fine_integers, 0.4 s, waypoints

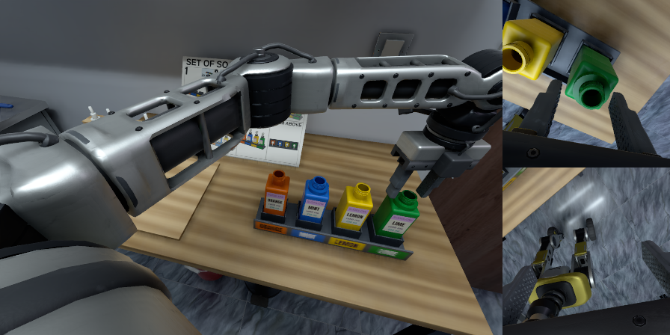R 310 -212 444, 0 0 -100, 0 -100 0, 110. L 512 -21 159, 0 0 -100, 62 -78 0, 50. Base. Head 37 42. Camera 107 50 471, 59 45 -67, 60 -80 0
30983,-21183,44386,-31407,6,-2,11000,51182,-2079,15858,-29629,-10378,-20,5008,0,0,0,6455,7346

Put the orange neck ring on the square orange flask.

30988,-21169,44419,-31413,6,-6,11000,45991,11511,22743,-29170,-11574,-16,5008,-19,1,-1,6430,7327
